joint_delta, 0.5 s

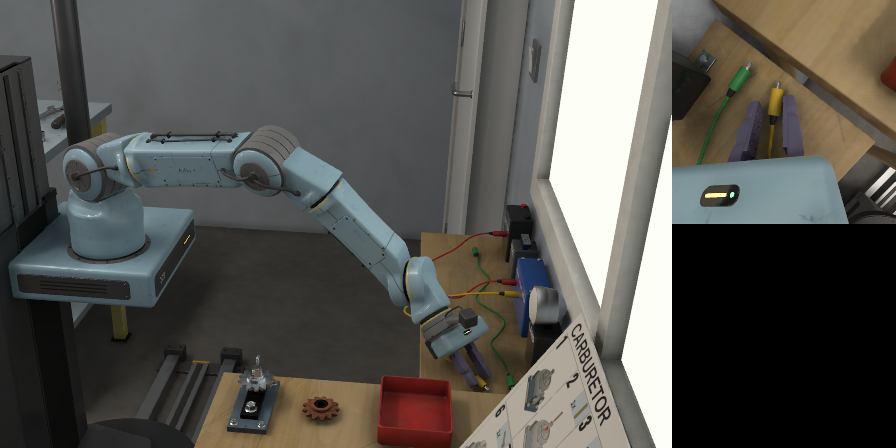R joints 24 72 15 63 83 -31 117, 796 -290 15, 58 -51 -64, -67 -75 -1, 24. Torso joints 532. Base. Camera 663 -1410 799, -8 91 -42, 99 10 2

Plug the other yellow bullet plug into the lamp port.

R499501498500492500509476
